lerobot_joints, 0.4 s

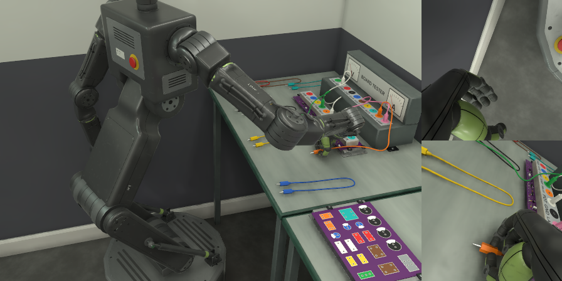R joints 17 64 -29 78 105 -64 -66, 405 -406 798, -11 6 -99, 54 84 -1, 0, tips 17 35 106, 19 56 107, 7 44 64, -9 41 58, -21 41 52. L joints -33 11 -1 44 9 -29 37, -161 303 439, -69 -32 -65, -40 -59 71, 36, tips 15 -21 124, 21 -72 126, 4 -73 125, -12 -73 122, -27 -75 109. Torso joints 446. Base. Camera -649 -1121 1668, 52 65 -55, 77 -63 -1
{"right_j1.pos": 17.2, "right_j2.pos": 64.4, "right_j3.pos": -29.2, "right_j4.pos": 78.5, "right_j5.pos": 104.7, "right_j6.pos": -64.0, "right_j7.pos": -66.3, "right_grip.pos": 0, "right_thumb_x.pos": 16.9, "right_thumb_y.pos": 35.0, "right_thumb_z.pos": 105.8, "right_index_x.pos": 18.8, "right_index_y.pos": 55.6, "right_index_z.pos": 106.8, "right_middle_x.pos": 6.8, "right_middle_y.pos": 43.8, "right_middle_z.pos": 64.4, "right_ring_x.pos": -9.5, "right_ring_y.pos": 40.8, "right_ring_z.pos": 57.7, "right_little_x.pos": -21.4, "right_little_y.pos": 41.1, "right_little_z.pos": 52.1, "left_j1.pos": -33.4, "left_j2.pos": 10.8, "left_j3.pos": -1.3, "left_j4.pos": 44.2, "left_j5.pos": 9.4, "left_j6.pos": -29.1, "left_j7.pos": 37.4, "left_grip.pos": 38, "left_thumb_x.pos": 15.3, "left_thumb_y.pos": -21.3, "left_thumb_z.pos": 124.5, "left_index_x.pos": 21.0, "left_index_y.pos": -72.3, "left_index_z.pos": 125.6, "left_middle_x.pos": 4.1, "left_middle_y.pos": -72.5, "left_middle_z.pos": 125.2, "left_ring_x.pos": -12.4, "left_ring_y.pos": -73.0, "left_ring_z.pos": 121.7, "left_little_x.pos": -27.2, "left_little_y.pos": -75.4, "left_little_z.pos": 109.2, "t1.pos": 445.6, "forward.pos": 0.0, "left.pos": 0.0, "turn_left.pos": 0.0}

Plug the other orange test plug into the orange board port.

{"right_j1.pos": 16.9, "right_j2.pos": 69.0, "right_j3.pos": -28.7, "right_j4.pos": 87.8, "right_j5.pos": 100.7, "right_j6.pos": -59.8, "right_j7.pos": -56.9, "right_grip.pos": 0, "right_thumb_x.pos": 19.2, "right_thumb_y.pos": 46.3, "right_thumb_z.pos": 99.3, "right_index_x.pos": 20.9, "right_index_y.pos": 45.2, "right_index_z.pos": 101.4, "right_middle_x.pos": 6.8, "right_middle_y.pos": 44.8, "right_middle_z.pos": 62.6, "right_ring_x.pos": -10.6, "right_ring_y.pos": 42.4, "right_ring_z.pos": 55.7, "right_little_x.pos": -21.3, "right_little_y.pos": 41.4, "right_little_z.pos": 50.7, "left_j1.pos": -33.4, "left_j2.pos": 10.9, "left_j3.pos": -1.3, "left_j4.pos": 44.2, "left_j5.pos": 9.5, "left_j6.pos": -29.1, "left_j7.pos": 37.3, "left_grip.pos": 38, "left_thumb_x.pos": 15.4, "left_thumb_y.pos": -21.1, "left_thumb_z.pos": 124.5, "left_index_x.pos": 21.0, "left_index_y.pos": -72.4, "left_index_z.pos": 125.7, "left_middle_x.pos": 4.1, "left_middle_y.pos": -73.2, "left_middle_z.pos": 125.2, "left_ring_x.pos": -12.5, "left_ring_y.pos": -72.9, "left_ring_z.pos": 121.7, "left_little_x.pos": -27.2, "left_little_y.pos": -76.0, "left_little_z.pos": 109.5, "t1.pos": 445.7, "forward.pos": -0.1, "left.pos": 0.0, "turn_left.pos": 0.0}
